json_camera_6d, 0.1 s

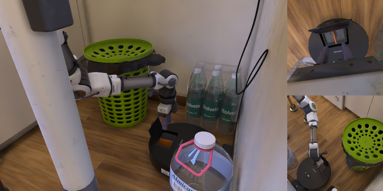R 105 129 946, 4 87 49, 42 -46 79, 42. Camera 745, -4 -87 -49
{"arm": {"position": [0.105, 0.129, 0.946], "rotation": [-0.909, -0.173, 0.379, 0.415, -0.459, 0.785], "gripper": 0.042}}

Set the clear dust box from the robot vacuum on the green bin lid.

{"arm": {"position": [0.106, 0.161, 0.965], "rotation": [-0.909, -0.172, 0.381, 0.416, -0.459, 0.785], "gripper": 0.042}}
